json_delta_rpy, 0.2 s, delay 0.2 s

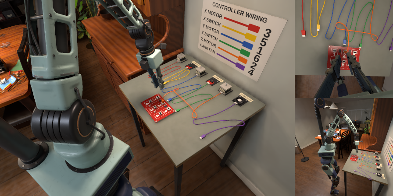R 456 25 956, 6 -17 -98, -6 -98 17, 21. Base. Camera -27 -322 1507, 51 46 -73, 56 -82 -12

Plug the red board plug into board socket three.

{"arm": {"position": {"x": 10.9, "y": 2.2, "z": 1.6}, "rotation": {"roll": 1.3, "pitch": 7.6, "yaw": 2.8}}}
